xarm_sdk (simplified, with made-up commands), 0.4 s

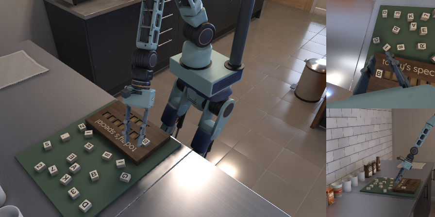R 499 172 105, 42 28 -86, 55 -83 0, 38. Base. Camera 842 745 806, -49 -59 -65, -77 63 1
arm.set_servo_cartesian([499.0, 172.0, 105.5, -179.8, -30.4, 33.5])
arm.set_gripper_position(234)
base.move(0.0, 0.0, 0.0)

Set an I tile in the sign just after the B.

arm.set_servo_cartesian([553.4, 177.2, 90.8, -180.1, -30.5, 60.0])
